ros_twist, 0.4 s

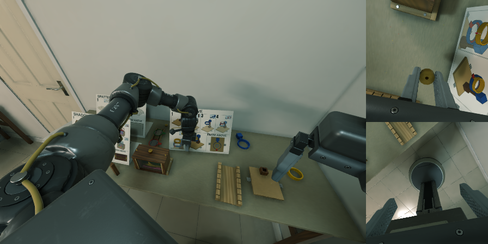R 309 -73 567, 0 0 -100, 0 -100 0, 110. L 551 325 153, 0 0 -100, 91 42 0, 24. Base. Head 36 40. Camera 119 49 779, 62 44 -65, 58 -81 0

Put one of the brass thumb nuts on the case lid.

right_twist: {linear: {x: 0.000, y: 0.000, z: 0.000}, angular: {x: 0.00, y: 0.00, z: 0.00}}
right_gripper: {position: 0.110}
left_twist: {linear: {x: -0.040, y: 0.053, z: 0.050}, angular: {x: 0.00, y: 0.01, z: 0.66}}
left_gripper: {position: 0.000}
cmd_vel: {linear: {x: 0.000, y: 0.000}, angular: {z: 0.000}}
head: {pan: 0.00, tilt: 0.00}
